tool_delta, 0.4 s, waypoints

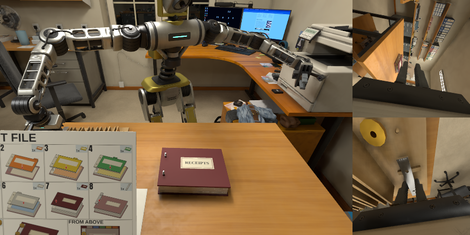R -487 497 620, -1 91 41, -100 0 -4, 19. L 574 339 793, -44 11 -89, -9 -99 -8, 19. Base. Camera 1327, 0 55 84, 100 -1 0

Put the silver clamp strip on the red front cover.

R486497464500501500481 L500500499499500500500 B500500500
